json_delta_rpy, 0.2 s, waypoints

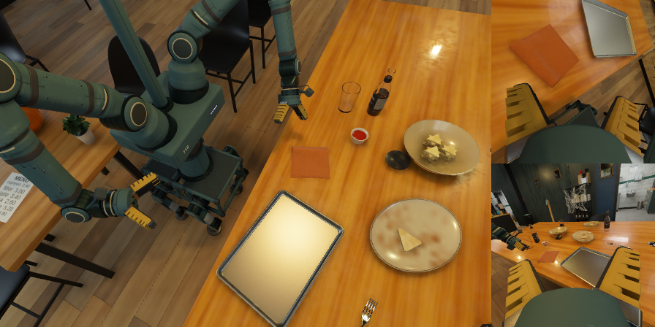R 321 -374 335, 86 50 -7, 50 -87 0, 87. L 495 151 144, 31 -62 -72, -53 -74 41, 87. Camera 699 -503 941, -30 44 -85, 90 44 -9

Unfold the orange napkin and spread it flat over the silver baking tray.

{"right": {"position": {"x": 0.1, "y": -0.1, "z": -0.2}}, "left": {"position": {"x": 4.5, "y": -22.4, "z": -31.0}, "rotation": {"roll": 8.4, "pitch": 7.5, "yaw": 7.6}}}
